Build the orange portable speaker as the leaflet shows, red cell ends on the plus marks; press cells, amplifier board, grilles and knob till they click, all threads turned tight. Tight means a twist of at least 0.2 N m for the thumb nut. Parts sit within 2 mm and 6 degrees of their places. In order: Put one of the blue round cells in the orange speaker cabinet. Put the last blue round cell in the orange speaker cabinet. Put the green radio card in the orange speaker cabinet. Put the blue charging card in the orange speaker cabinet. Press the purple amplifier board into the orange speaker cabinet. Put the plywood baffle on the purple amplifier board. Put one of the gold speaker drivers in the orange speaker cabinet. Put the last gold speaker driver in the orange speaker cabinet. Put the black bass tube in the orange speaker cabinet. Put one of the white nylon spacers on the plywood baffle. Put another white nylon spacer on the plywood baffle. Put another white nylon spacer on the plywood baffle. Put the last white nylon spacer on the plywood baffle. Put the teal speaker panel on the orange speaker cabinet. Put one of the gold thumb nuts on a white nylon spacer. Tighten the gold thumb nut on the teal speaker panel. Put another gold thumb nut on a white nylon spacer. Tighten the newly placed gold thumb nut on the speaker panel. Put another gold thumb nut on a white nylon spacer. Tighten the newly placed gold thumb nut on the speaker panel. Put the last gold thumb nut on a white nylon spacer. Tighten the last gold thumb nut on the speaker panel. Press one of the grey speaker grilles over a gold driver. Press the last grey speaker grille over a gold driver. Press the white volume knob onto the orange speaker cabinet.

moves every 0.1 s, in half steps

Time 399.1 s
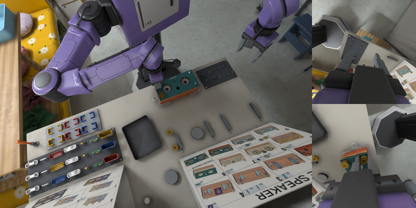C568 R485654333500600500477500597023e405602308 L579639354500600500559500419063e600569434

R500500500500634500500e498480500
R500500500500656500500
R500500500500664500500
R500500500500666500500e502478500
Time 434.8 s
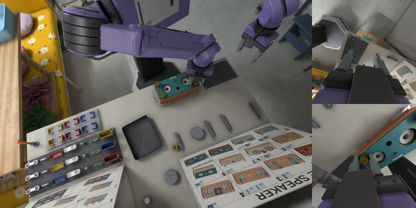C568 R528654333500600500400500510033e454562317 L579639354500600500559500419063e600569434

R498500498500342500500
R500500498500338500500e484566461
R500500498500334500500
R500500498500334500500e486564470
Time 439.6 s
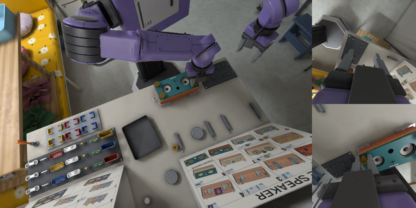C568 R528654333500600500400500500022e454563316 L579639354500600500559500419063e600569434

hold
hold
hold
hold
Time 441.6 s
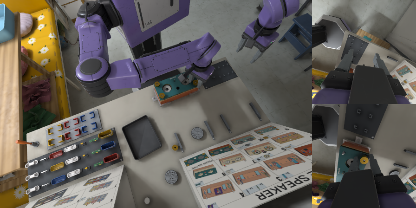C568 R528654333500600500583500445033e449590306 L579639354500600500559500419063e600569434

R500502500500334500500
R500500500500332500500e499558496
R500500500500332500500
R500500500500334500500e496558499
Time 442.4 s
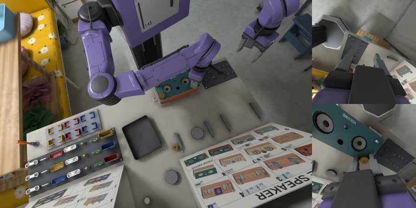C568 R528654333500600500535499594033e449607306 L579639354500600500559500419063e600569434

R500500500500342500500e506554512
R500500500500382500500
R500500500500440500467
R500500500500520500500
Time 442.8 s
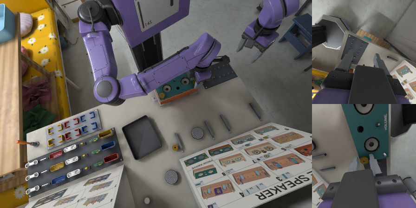C568 R528654333500600500467500594027e449614307 L579639354500600500559500419063e600569434

R500502500500588500500e495472493
R498502500500634500500e492456490
R498502500500656500500e495454493
R498502500500664500500
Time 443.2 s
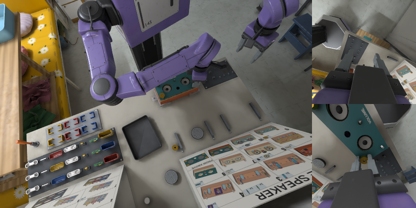C568 R528654333500600501522499598023e449608306 L579639354500600500559500419063e600569434

R498502500500666500500e501448496
R498502500500666502500
R500502500500666502500e500446498 Le498500500
R500502500500668502500
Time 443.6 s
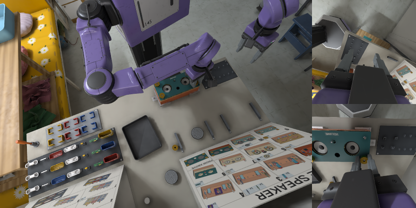C568 R528654333501600500590499544023e448600305 L579639354500600500559500419063e600569434

R500502500500668500500e505446503
R500502500500668500500
R500502500500666500500e505446507
R500502500500666500500e503450507
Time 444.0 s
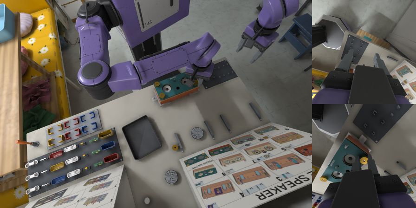C568 R528654333500600500590499457023e449591306 L579639354500600500559500419063e600569434

R500502500500666500500
R500502500500668500500e506446512
R500502500500668500500
R500502500500668500500e509444516
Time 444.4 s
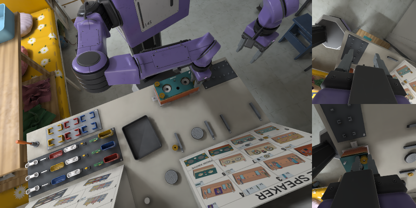C568 R528654333500600500522499402023e450582307 L579639354500600500559500419063e600569434

R500502500502666500500
R500502500502666500500e509442523
R500502500500666500500e511442525
R500502500500666500500
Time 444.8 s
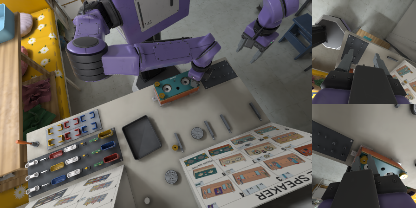C568 R528654333500600500438500422023e451573311 L579639354500600500559500419063e600569434

R500502500500666500500e515440532
R500502500500668500500
R500502500500660500500e518442539
R498500498500618500500
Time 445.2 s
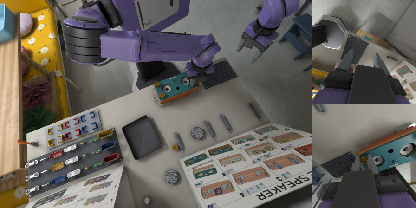C568 R528654333500600500400500500022e454563316 L579639354500600500559500419063e600569434

hold
hold
R498500498500510500500
hold
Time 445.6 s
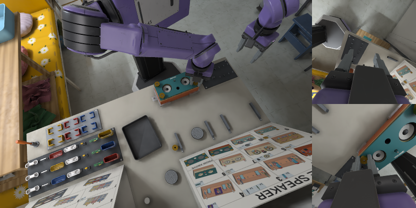C568 R528654333500600500404500529022e455560318 L579639354500600500559500419063e600569434

hold
R498500500500452502511e495520487
R498500500500404500500
R500500500500364500500e486554464
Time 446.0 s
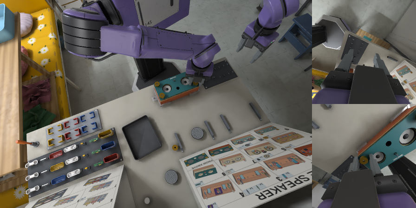C568 R527654333500600500401500511033e454562317 L579639354500600500559500419063e600569434

R500500498500348500500
R500500498500344500500e486562464
R500500498500342500500
R500500500500342500500e486564470
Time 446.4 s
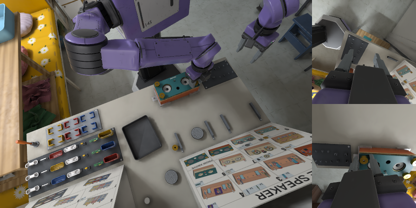C568 R528654333500600500424500435033e451571311 L579639354500600500559500419063e600569434

R500500500500342500500
R500500500500342500500e489562477
R500500500500342500500
R500500500500342500500e493556484
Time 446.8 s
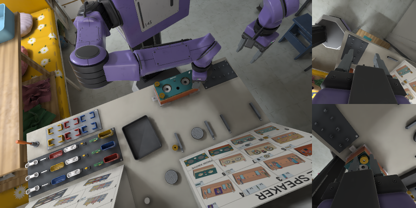C568 R528654333499600500500500400033e450580308 L579639354500600500559500419063e600569434

R500500500500342500500
R500500500500340498500e494556488
R500500498500340498500e496556491
R500502500500342500500e492562490
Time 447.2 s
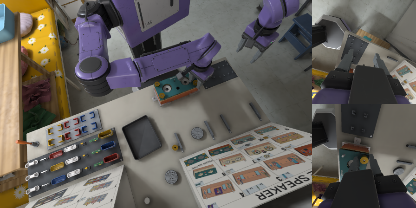C568 R528654333500600500575500434033e449589306 L579639354500600500559500419063e600569434

R500502500498342500500
R500500500498342500500e495554495
R500500500500342500500
R500500500500342500500e500554500
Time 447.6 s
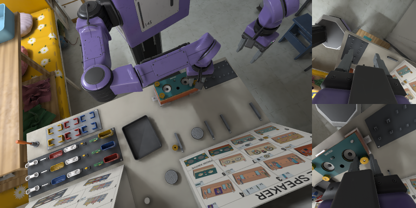C568 R528654333500600500599500514033e449597305 L579639354500600500559500419063e600569434

R500500500500342500500
R500502500500340500500e498554502
R500500500500348500500
R500500500500388500500e499542504
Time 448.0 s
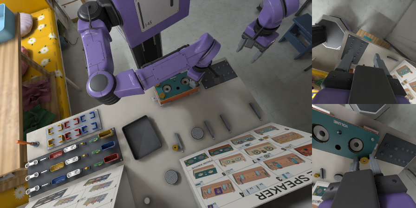C568 R528654333500600500555500584033e449605305 L579639354500600500559500419063e600569434

R500500500500444500467
R500500500500522500500
R500500500500588500500e498474498
R500500500500634500500
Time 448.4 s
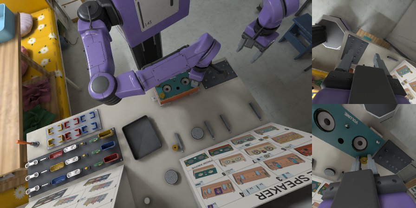C568 R528654333500600500548500588022e449606305 L579639354500600500559500419063e600569434

R500500500500656500500e497448495
R500500500500664500500e500450498
R500500500500666500500
R500500500500666500500e502444502
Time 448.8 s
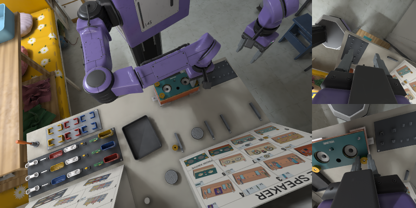C568 R528654333500600500598500522022e448598305 L579639354500600500559500419063e600569434

R500502500500666500500e503442505
R500500500500668500500e501448504
R500500500500668500500
R500500500500666500500e506446510
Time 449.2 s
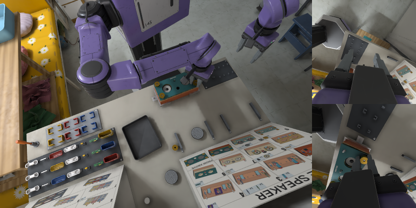C568 R528654333500600500578500437022e449589306 L579638354500600500559500419063e600569434

R500500500500662500500
R500500500500642500500e506452512
R500500500500618500500
R500500500500598500500
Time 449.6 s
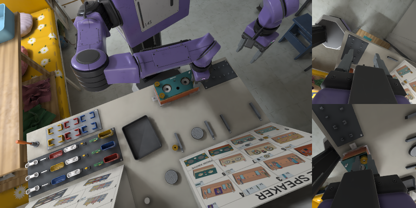C568 R528654333500600500509500400022e450581307 L579639354500600500559500419063e600569434

R500500500500588500500e506472510
R500500500500584500500
R500500500500584500500
R500500500500584500500e506472512
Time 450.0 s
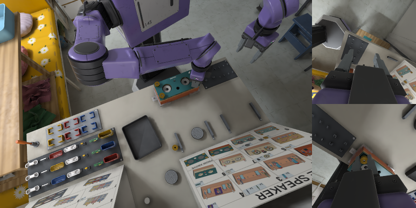C568 R528654333500600500463500407022e451576309 L579639354500600500559500419063e600569434

R500500500500584500500
R500500500500582500500
R500500500500582500500e507472514
R500500500500584500500
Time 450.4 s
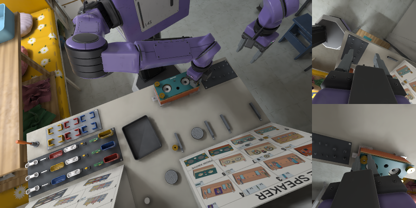C568 R528654333500600500427500432022e452572311 L579639354500600500559500419063e600569434

R500500500500496500500
R500500500500470500500
hold
hold
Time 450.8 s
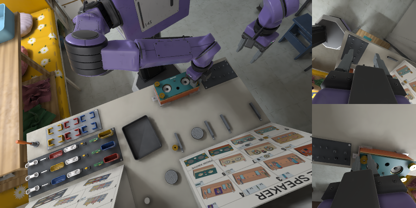C568 R528654333500600500426500433022e452571312 L579639354500600500559500419063e600569434

hold
R500500500500510500500e498504498
R500500500500524500500
R500500500500538500500
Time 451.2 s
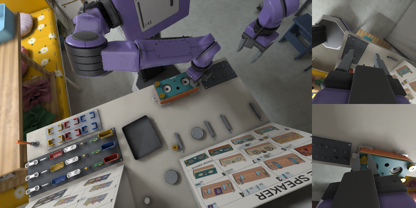C568 R528654333500600500425500433022e452571311 L579639354500600500559500419063e600569434

R500500500500542500500
R500500500500534500500
hold
hold
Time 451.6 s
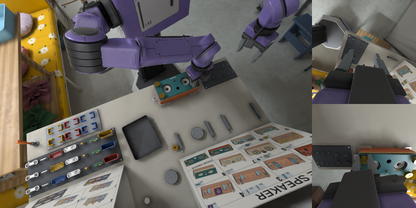C568 R528654333500600500415500447022e452569313 L579639354500600500559500419063e600569434

hold
hold
hold
R500498500500504500511
hold
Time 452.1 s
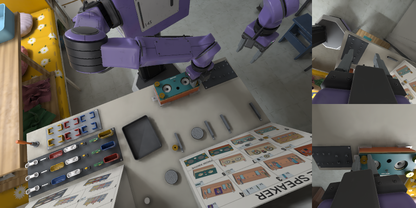C568 R528654333500600500414500449024e452569313 L579639354500600500559500419063e600569434

hold
hold
R500490498500500500500
R498470498
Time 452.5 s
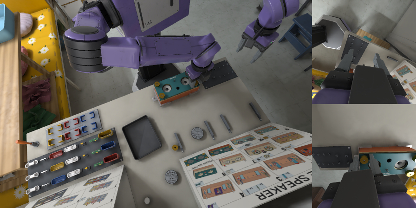C568 R528654333500600500414500450033e452568313 L579639354500600500559500419063e600569434

R493452484e477484501
R484442461e462486495
R477452439500482500500e452502487
R473472422500452500500e448522478
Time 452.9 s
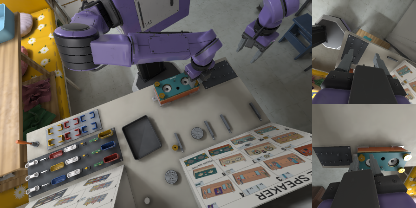C568 R526646328500600500414500448033e447566312 L579639354500600500559500419063e600569434

R467494410500428500500e445542471
R461510395500420500500e442554468
R455518381500420500503e441560470
R451522374500420502500e444558475
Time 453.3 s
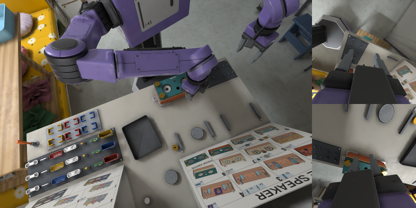C568 R521646313501600500441501419033e438574308 L579639354500600500559500419063e600569434

R450524369500420502500e447558480
R452524370498422502500e455556483
R452524370498422500500
R452522370498422500500
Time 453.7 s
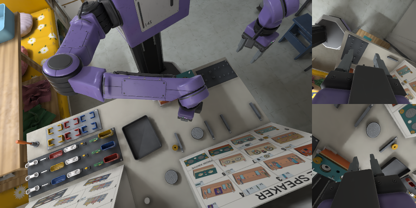C568 R513650293500600500479500402036e431583305 L579639354500600500559500419063e600569434

R451522372500420500500
R452520378500420500500e487544493
R457526392498428500500e495542493
R465534410498444500500e497542495
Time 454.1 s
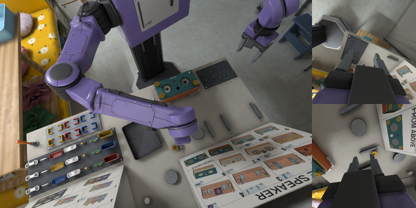C568 R506653274500600501521501402036e428589304 L579639354500600500559500419063e600569434

R476542435498464500500
R487544460498480500500
R494538480
hold
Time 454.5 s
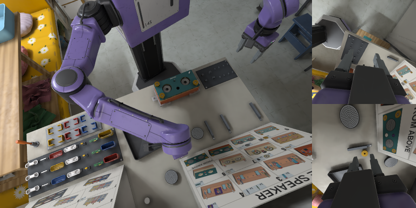C568 R502659265500600501537501407036e428594303 L579639354500600500559500419063e600569434

hold
hold
R500502500
hold
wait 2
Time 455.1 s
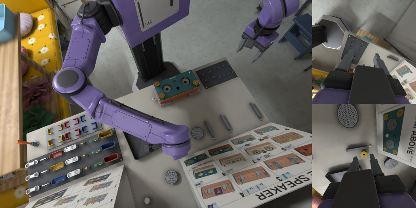C568 R502661265500600500537500407036e428595303 L579639354500600500559500419063e600569434

R500520500
R500538500
R500552500
R500552500
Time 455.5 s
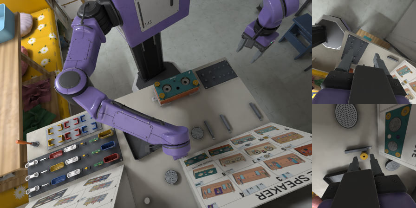C568 R502665265500600500537500407036e429596303 L579639354500600500559500419063e600569434

R500538500
hold
hold
hold
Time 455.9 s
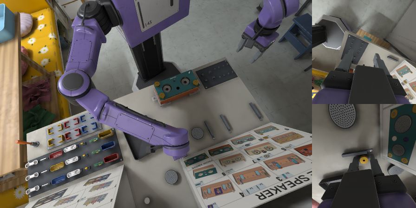C568 R503670265500600500537500407036e430598303 L579639354500600500559500419063e600569434

hold
R500500500500500500464
hold
hold
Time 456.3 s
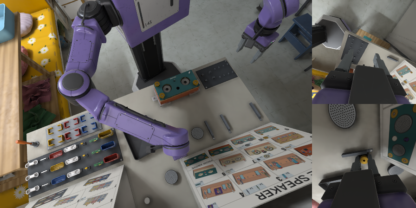C568 R503670265500600500537500407024e430598303 L579639354500600500559500419063e600569434

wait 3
R500480502
R501458506e496486499
R506432526500496500500e487474501
R510422545500486500500e483468502
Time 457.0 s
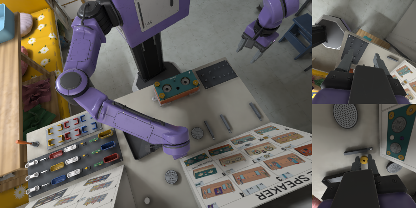C568 R503665266500600500537500407024e429596303 L579639354500600500559500419063e600569434

R512434554500452500500e483478502
R512454554500416502500e492492500
R516470565502388502500e494500501
R520476583502374502500e494504501
